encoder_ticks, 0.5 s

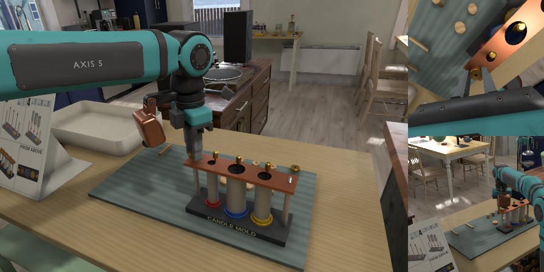R joints 29 0 97 0 83 -168, 583 -285 173, 0 0 -100, -66 -75 0, 26. Camera 119 -495 489, 82 32 -48, 34 -94 -5
2374,2044,3148,2049,2997,141,26

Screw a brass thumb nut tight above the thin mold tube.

2374,2043,3149,2049,2997,553,16
